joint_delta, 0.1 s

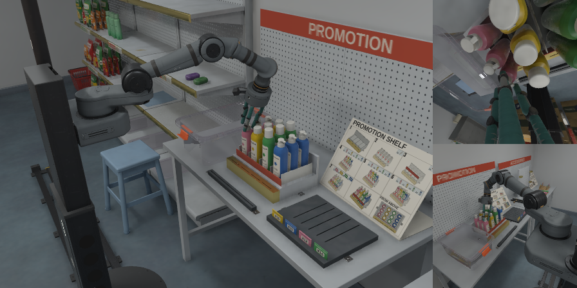R joints 25 -7 65 58 -2 82 -60, 649 -105 194, -7 38 -92, 15 -91 -38, 41. Torso joints 901. Base. Camera -271 -1465 944, 44 78 -45, 86 -51 -5

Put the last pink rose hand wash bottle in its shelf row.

R501500499503502497499503 B500500500
